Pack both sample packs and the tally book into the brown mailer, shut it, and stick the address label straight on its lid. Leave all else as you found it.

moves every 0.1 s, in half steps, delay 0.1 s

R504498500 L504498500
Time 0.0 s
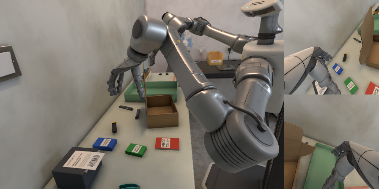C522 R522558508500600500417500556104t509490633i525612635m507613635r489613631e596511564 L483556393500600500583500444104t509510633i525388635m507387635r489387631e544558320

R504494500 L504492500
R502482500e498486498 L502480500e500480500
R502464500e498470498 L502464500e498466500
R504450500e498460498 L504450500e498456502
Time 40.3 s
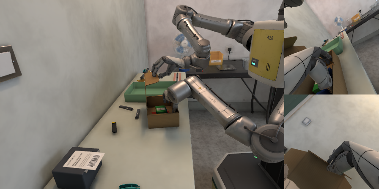C522 R512559456426568499432426500005t517540635i525560635m506562635r489560631e560491525 L530605457496594534511534407071t511493634i525406636m507406635r489406631e589591355

R510474503502500478500t499497500i500503500m500504500r500504500 L498462498t502490500i500511500m500511500r500511500
R518454503501500468500t499493499i500507500m500507500r500507500 L495436488502494494500t502490500i500511500m500511500r500511500
R521440508497500460500t499491499i500512500m500509501r500509500 L492418473507484489500t502490500i500510500m500507500r500505500
R513438535485496457500t498490499i499514500m500511501r500511500 L492424447512472479500t501491500i500505500m500505500r500505500
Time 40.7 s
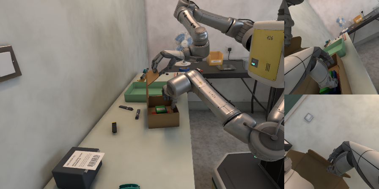C522 R515552457443582500418443500019t516533635i526568635m506569635r489568631e566482532 L529593454498593536517536408045t513481634i525420636m507419635r489419631e587587353

R501450570471490458500t499491499m500510500r500510500e550504656 L494446425516460471500t500499500i499502500r500504500
R484472603459486461500t499494500i499504500m500506500 L492458417519456465500t501489498i499509499m500506499
R472490624450486466500m500502500 L492462417519456465500t500499500i500502500m500502500
R470500630448486468500i500499500m500499500 L493464415519454465500t500496500i500503500m500502500
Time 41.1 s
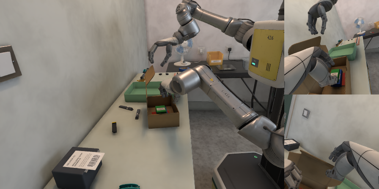C522 R514546474469591472405469504037t514525634i525578635m506579635r489577631e579486567 L527582437506587548552538424030t515472633i525427635m507424635r489423631e596586342

R470506626448486470500m500498500 L497464415519454465500t499503501i500496500m500499500e549504462
R467520612450488474500 L496466419519458467500
R462538597454490476500 L496468423516462471500i500498500
R456560581457492481500 L492470425516462471500
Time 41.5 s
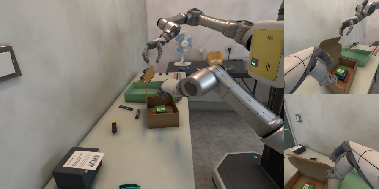C522 R508549495491580440400490502036t514524634i525577635m506577635r489578631e595500590 L526575421509578562581531450035t514475634i525423635m507424635r489423631e606586333

R453582565463494485500 L488468425517458467500
R462582545471498490500 L469468433517456465500
R476564528481498492500 L442470451519456467500
R489538515488498495500 L420478476516462471500
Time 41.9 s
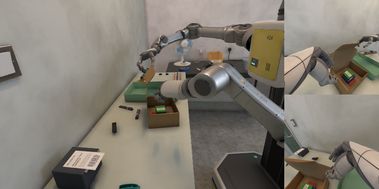C522 R500563505499566425400499500036t514524634i525577635m506577635r489578631e596524595 L518568407505567574597513481035t514475634i525423635m507423635r489423631e608583329

L408486499512470477500
R502504500 L417492512507478485500
L441496513505486492500
L469498510502492496500
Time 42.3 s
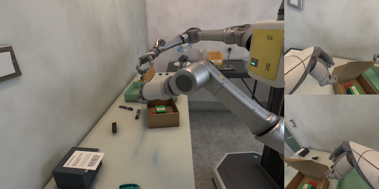C522 R499565506501564423400500500036t514524634i525577635m506577635r489578631e596527595 L501566408501562579600500498035t514475634i525423635m507423635r489423631e597581336

L490498505
hold
hold
hold
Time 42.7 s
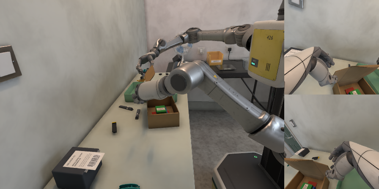C522 R499565506500564423400500500036t514524634i525577635m506577635r489578631e596527595 L499566409500561579600500500035t514475634i525423635m507423635r489423631e596581337

hold
hold
R502498496
hold
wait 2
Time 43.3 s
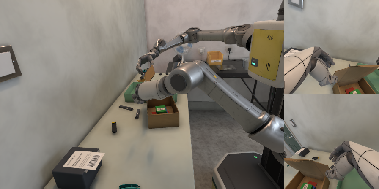C522 R499565505500564423400500500036t514524634i525577635m506577635r489578631e595527595 L499566409500561579600500500035t514475634i525423635m507423635r489423631e595581337

R497508488t500503500i500499500m500498500r500498500 L497508512t500497500i500502500m500502500r500502500
R492518473t501506500i500496500m500495500r500495500 L494516524t501494500i500505500m500504500r500505500
R493524467m500495500 L494522530m500504500
R497524468t501505500i500496500m500495500r500495500 L498524530t501495500i500505500m500504500r500505500
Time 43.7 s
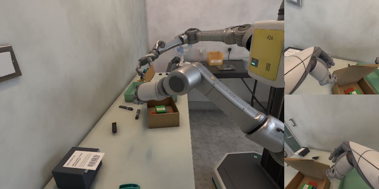C522 R498568501501564423400500499028t515529634i525574635m506572635r489573631e592528592 L498569413500561579600500500027t515470634i525428635m507427635r489427631e594583340

R502522470t501504500i500496500m500495500r500495500 L502522528t501496500i500505500m500504500r500505500
R504518474t501504500i500496500m500495500r500495500 L502516524t501496500i500505500m500504500r500505500
R503510484t501504500i500496500m500495500r500495500 L503510516t501496500i500505500m500504500r500505500
Rt501504500i500496500m500495500r500495500 Lt501496500i500505500m500504500r500505500
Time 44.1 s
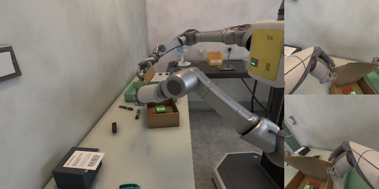C522 R498573496501564423400500500018t516534634i525569635m506566635r489567631e589530590 L498573418500561579600500500017t516466634i525433635m507432635r489433631e594586343

R502498498t501504500i500496500m500495500r500495500 Lt501496500i500505500m500504500r500505500
Rt501504500i500496500m500495500r500495500 Lt501496500i500505500m500505500r500505500
Rt501504500i500496500m500495500r500495500 Lt501496500i500505500m500505500r500505500
Rt501504500i500496500m500495500r500495500 Lt501496500i500506500m500505500r500505500
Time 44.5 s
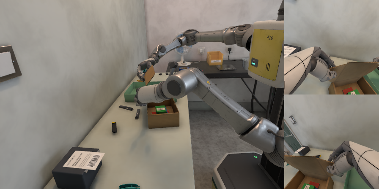C522 R498573496500564423400500500007t517539634i525564635m506560636r489561631e589529590 L498573418500561579600500500006t517461634i525440636m507437635r489439632e594586343

Rt501504500i500496500m500494500r500495500 Lt501496500i500506500m500505500r500505500
Rt501504500i500496500m500498500r500496500 Lt501496500m500505500
Rt500499500i500495500m500500499 Lt500501500i500501499m500505500r500501500
Rt500500499i500495500r500499500 Lt500495498i499504498m500500499r500502499
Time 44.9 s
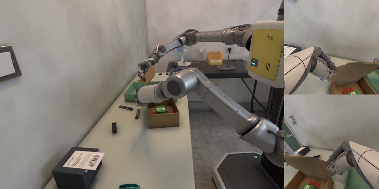C522 R498573496500564423400500500002t517540635i525559635m506558636r489557632e589529590 L498573418500561579600500500001t517460635i525443636m507443636r489443632e594586343

Rt501503499i500499500m500498499 Lt501490497i499506498
Rt501509498i500499499m500496499r500498499 Lt502486496i499507498m500500499r500502499
Rt501513497i499497498m500496499 Lt501487496m500502499
Rt501513496i499495498m500495498r500497499 Lt501488496i498508497
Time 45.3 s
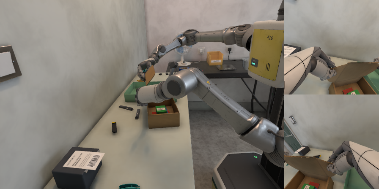C522 R498573496500564423400500500000t517542635i525558635m507557636r489557631e589529590 L498573418500561579600500500000t517458634i526444636m507442635r489443632e594586343

Rt501512496i499495498 Lt501489496
Rt501512496 Lt501488496
Rt501512496 Lt501488496
Rt501512496 L502498498
Rt501512496 Lt501488496
Rt501512496 Lt501488496
Rt501512496 Lt501488496
Rt501512496 Lt501488496
R506498498500506500500t501512496i499496498 L506498498500494500500t501488496
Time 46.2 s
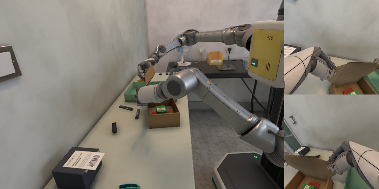C522 R498573496500564423400500500000t517542635i525557635m507557636r488556632e589529590 L498573418500561579600500501000t517458634i525444636m507442635r489443632e594586343

R510498499500516500500t501512496 L512498499500482500500t501488496
R514500495500522500500t501512496m499495497 L516498501500478500500t501489496
R514500495500520500500t501512496 L514498501502482500500t501488496
R521502494500512498500t500512496e483406467 L512500501502484500500t501488496
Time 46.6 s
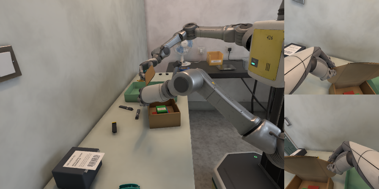C522 R499573495490563423401499512000t517542635i525557635m506557635r488556632e588512587 L500573418490561578599500513000t517458634i525444636m507442635r489443632e597590344

R525506490500510494500t500512496e493464485 L510500503500484500500t501488496
R512502499502516498500t500512496e502520506 L510498505500486500500t501488496
R502500504502520502500t500512496e503542512 L510500507500486500500t501488496
R504500502500520502500t500512496 L511502507502484500500t501488496r500504498
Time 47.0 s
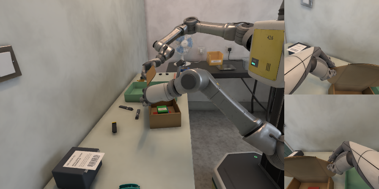C522 R501573495483563425403500522000t517542634i525557635m506557635r488557632e589511588 L501573418481561577597500524000t517458634i525444636m507442635r489442632e599594347

R516502495500528500500t500512496 L517502507502472500500t501488496
R523502492500540500500t500512496m500494498r500496498 L525502510502462500500t501488496
R525502490498544500500t500511496i499497499 L529502514504458502500t501488496r500503499
R525502486498542502500t500511496 L527504516506460502500t501488496
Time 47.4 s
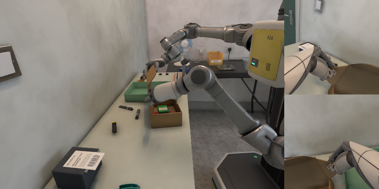C522 R504573495465563431411500545000t517542634i524557634m507557636r488557632e589521589 L505573419462559571588501547000t517458634i525444636m507442635r489441632e602602356

R525504482498542502500t500512496r501497499 L525504520506458502500t501489496r500504498
R526504478498542502500t500512496e455530458 L526506524506456502500t501489496
R526506476496540502500t499511496i500496499e446516448 L526506528506460504500t501489496
R524506472496538502500t499511496r500498499 L524506530506464504500t501489496r500502499
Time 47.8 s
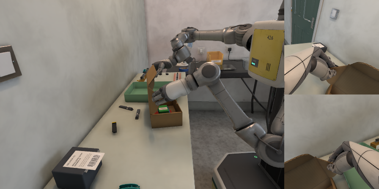C522 R509573491443560444430499571000t517543634i525558635m507557636r489556631e581526582 L510573423438554556567501574000t517458634i525444636m507442634r489443631e604610371

R523504468498534502500t499511496 L520506532506466504500t501489496
R521506468498532502500t499511496i499495498 L517506533506468504500t501489496r500501500
R517504467498528502500t499511497 L513506535504472504500t501489497r499500500e490502545
R515504467498524502500t499511496i499496498r500501500e457512432 L511504535502478504500t501489497r500499500e482492521
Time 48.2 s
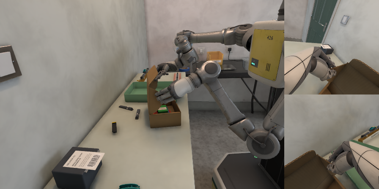C522 R512574486430558457447500585000t517542635i525560635m507556635r489554630e571531570 L513574428424550542548500587000t517458634i525442637m507443634r489443630e604613385

R510504471500518502500t499512496e464498441 L506504529502484504500t501489497e483492517
R508502477500512500500t499512496e476498454 L504504520502488502500t501489496
R505502484500506500500t499511496e486500473 L503502514t501489496i498511496
Rt499511496 Lt501489496e496500506
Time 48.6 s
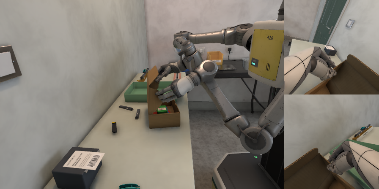C522 R513574484426557463455499589001t517542634i525561635m506557636r489555630e565530561 L513574430420548536541500591000t517458634i526440637m507443634r489442630e602612388

Rt499511496 Lt501489496
Rt499511496 L499500508t501489496
Rt499511497 Lt501489496
Rt499511497 Lt501489496m500501500
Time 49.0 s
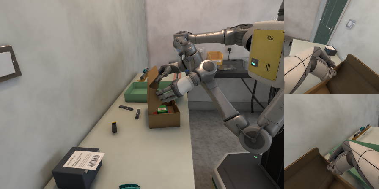C522 R513574483426557464455499589001t517542634i525561635m506557636r489555630e565530561 L513574430420548536540500591001t517458634i526440637m507443634r489442630e602612389

R504502494t499511496 L504502506500504502500t501489496i497512496
R515510493t499511496m500493497e497490492 L513510507502504504500t501489496
R527518494t499511496e493480489 L526518506503504508500t501489497
R533524495t499511496e491482487 L532526506503504510500t501489496
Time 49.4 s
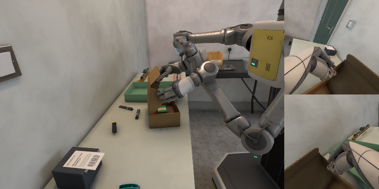C522 R515576483426556463455499589001t517542635i525561635m507558636r489555630e565527559 L516576431418545536541500591001t517459634i525440637m507442635r489442630e606615387

R535528495t499512496e491488485 L534530505505502512500t501489496
R533532495t499512496e490488479 L532536506505502512500t501489496
R531536494t499512496 L530540506505504512500t501489496
R529540494t499512496m499492496e490492477 L526542504505504510500t501488496
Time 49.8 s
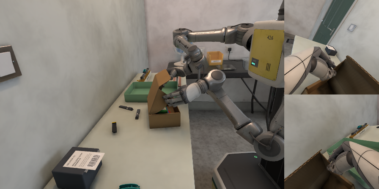C522 R523582483425555463455499589002t517541635i525561635m507557636r489555630e563525556 L523582431413533538540501592001t517459634i525440637m507442635r489442630e617619383

R524542496500498494500t499512496i499494499e488482473 L522544506505504508500t501488496
R520540496t499512496e488486471 L518542503505504508500
R516536495t499512496e490496473 L516538505504504506500
R510524497t499513496m499493496e493496481 L508526505
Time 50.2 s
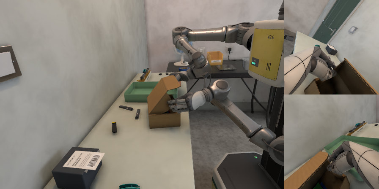C522 R526589483426556463455499589002t517541635i525561636m507557636r489555630e560523550 L527589431412526539541500591002t517459634i525440637m507442635r489442630e628622378

R504510496t499513496e498498496
R502504496t499513496m499494497e500502500 L500506504500502498500
Rt500513496
Rt500513496m499495497
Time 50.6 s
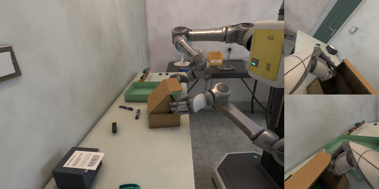C522 R526589483426556463455499589002t517541635i525561636m507556635r489555630e560522549 L527590431411525539540500591001t517459634i525441637m507442635r489442630e629622378

Rt500510497i499496499m500496498
R502504498500496498500t500503499i500498499m500499499e500490500
R502504498500492498500t500499500i500501500m500501500e502482504
R504502498500492496500m500501500r500501500e502478502 L500504504498496498500
R504502500502494496500t500499500m500501500r500502500 L500502504500488498500
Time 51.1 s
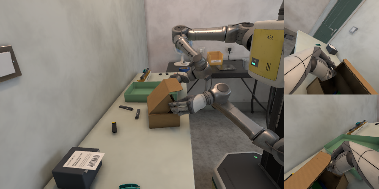C522 R526590483427556460452500588005t517539635i526563636m506557635r489555630e560519549 L527590431411525538539500592001t517459634i525441637m507442635r489442630e629622379

R502502502502494498500i499500500m500502500r500502500e502486502 L500502504500480498500
R502502502500492498500t500497499i500502499m500504500r500504500 L500502504500476496500
R504500502500492498500t499494499i500506499m500509500r500508500 L502502504498478498500t501489497i498512496
R506500502502490498500t499492499i500509499m500511500r500510500 L502500504498484498500
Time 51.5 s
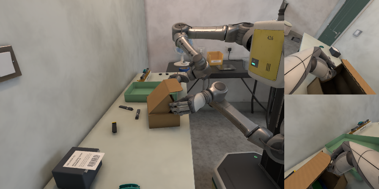C522 R527590484430557457448500585012t516536634i525566636m507561635r489560630e561516550 L527590430406525523524500597000t517458634i525442637m507442635r489442630e628623389

R520496502504488496500t499491500i499512499m500512500r500510501 L502500502500492498500
R534492507507488492500t499491500i499512499m500511500r500511501
R534484533511482485500t498490500i500509500m500511500r500512501
R526474558518474479500t498490500i500508501m500511501r500512500
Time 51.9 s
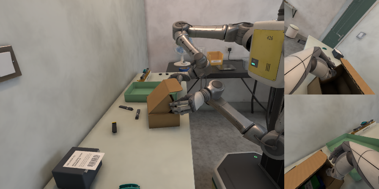C522 R531589485436561454441499580034t515526634i525579634m507575635r489572631e564511556 L527590430405526520520500598000t517459635i526443637m507442635r489442630e627624391

R515458565522466474500t498489500i500508501m500511501r500513500
R502446550526460470500t498489500i500509500m500511500r500513500e597394590
R489434511527458468500t499491500i500508500m500509500r500511500
R482426479527456466500
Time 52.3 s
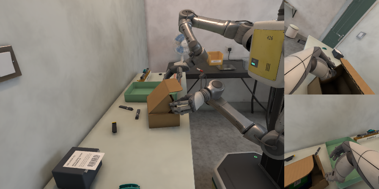C522 R534581497462580453422501563060t512513634i525590635m507589636r489589631e582489573 L527590431405526520520500598000t517458635i526443637m507442635r489442630e627624391

R477420462529456466500i500502500
R475422456527456468500
R474434446527458468500 L500500498
R475450434527458468500
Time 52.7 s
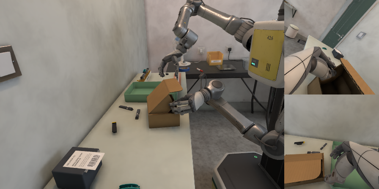C522 R531566489497593463408511537067t512509634i525593635m507592636r489593631e587474566 L527590431405526520520500598000t517459635i526443636m507442635r489442630e627624391

R475478408527456468500
R479504388525458468500
R483520384522462472500
R488524395520466477500e435538385
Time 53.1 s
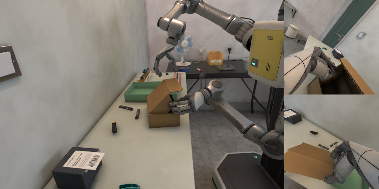C522 R527563471528595486405530512067t512509634i525593635m507592636r489593631e572477545 L527590431405526520520500598000t517459635i526443636m507442635r489442630e627624391

R492520421513476483500e455532408
R496514450509484489500
R500506478
hold
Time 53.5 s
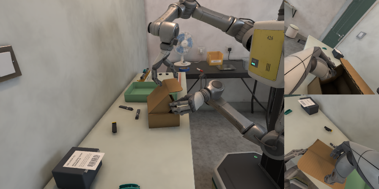C522 R525567456540591501409540500067t512509634i525593635m507592636r489593631e565482530 L527590430405526520520500598000t517459635i526443636m507442635r489442630e627623391

R502498500
hold
R502502500500500502500 Lt502491497i498508497
R506518502499500512500 L502500498500502500500t501497499i499503499m500501500
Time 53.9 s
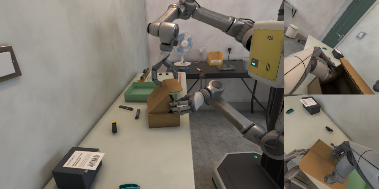C522 R525568456540592500408540500067t512509634i525593635m507592636r489593631e565482530 L527590430405526520520500598000t517459635i526443636m507442635r489442630e627623391

R510534505500500520500 L502500496500506500500t500501500i500499500m500499500
R508532503499500516500 L502500496498506500500r500499500
R504520498500500506500 L502500496498506500500i500499500m500498500r500498500
R502510500 L502500498500506500500t500501500i500499500r500498500e500496480
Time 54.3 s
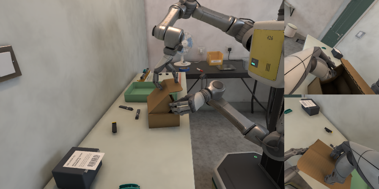C522 R526573456531595500405531500067t512509634i525593635m507592636r489593631e566481530 L527590430406526523524500597002t517461635i526442637m507442635r489442630e628623389

L504498496500506500500t500502500i500497500m500497500r500496500
L504496494500508500500t499506499i500491500m500494500r500493500
Rm500501500 L506498496500510500500t499509499i499489500m500491500r500490501
L518496497496512496500t498510499i499489499m500489500r500489501
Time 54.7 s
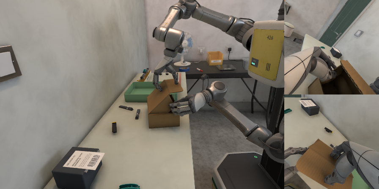C522 R526574456530595500405530500068t512508634i525593635m507592635r489593631e565481530 L528590430408526529530500595015t516466634i525434637m507435635r489434631e629623384

L533490493491514491500t498510500i499490499m500488500r500489501
Rt500502499 L541482467483522485500t498509500i500490499m500488500r500489500e511490437
L537472441475530480500t498510500i500489500m500489500r500488500e502478400
R502500500 L524468422470536476500t498510500i500489500m500489500r500488500e490458375
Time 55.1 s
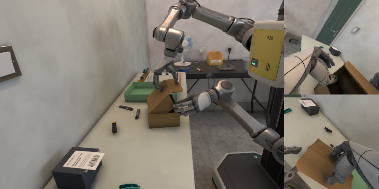C522 R526574456531595500405531500068t512509634i525593635m507594635r489593631e565481530 L534588425415537537542506591038t514477634i525423635m507422635r489422631e631621371

L508470422468540471500t498511500i500489500m500489500r500488500e474440366
Rm500499500 L482478444468542471500t498511500i500490500m500489500r500489500e451424378
Rt500500501 L460486467466542471500t498511500i500490500m500489500r500489500
L449494480466542469500t498511499i500489500m500489500r500489500
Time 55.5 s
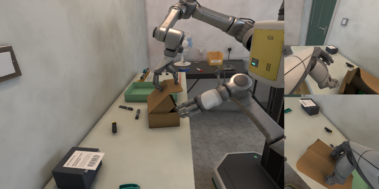C522 R526574456531595500405531500068t512509633i525593635m506593635r489593631e565481530 L533584411441565548572514568069t512492634i525408636m507406635r489405631e622606345

L445496484466542469500t498511499i500489500m500489500r500489500
L445496486466540471500t498511500i500489500m499490500r500489500
L445496486468540471500t498510499m499490500r500491500
L445496490468542473500t499507499i500495500m500492500r500493500
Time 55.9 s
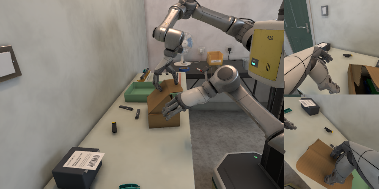C522 R526574456531595500405531500068t512509634i525593635m506593635r489593631e566481530 L523585408468584544589511543095t509505634i525395636m506394635r489392632e607586332

L444498496470546478500i500495500
L447504506473550486500i500495499
L452508518478554494500
Rm500499500 L458510529484556501500
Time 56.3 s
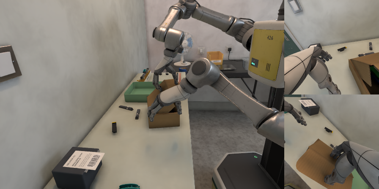C522 R526574456531595500405531500068t512509634i525593635m507593635r489593631e566481530 L513586407495595531600503507104t509510633i525388635m507388635r489387632e595570330

L461512535488558505500
L463512537491558509500
L463514539493558510500
L465516541491558509500
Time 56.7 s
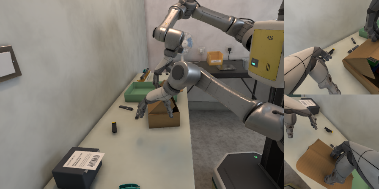C522 R526574456531595500405531500068t512509634i525593635m507593635r489593631e566481530 L505589413503598522593506464104t509510633i525388635m507388635r489387632e588565333

L465514541491558509500
L465514541491558509500
Rt500501499 L465514539491558507500
L467514540489558507500
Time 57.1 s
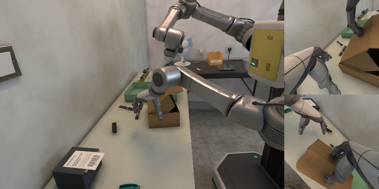C522 R526574456531595500405531500068t512509634i525593635m507593635r489593631e566481530 L498592421505599514569507428104t509510633i525387635m507388635r489387632e577559342

L469514542489558509500
L470516546491558509500
Rt500500501 L476522552491558509500
L493532566491548507500
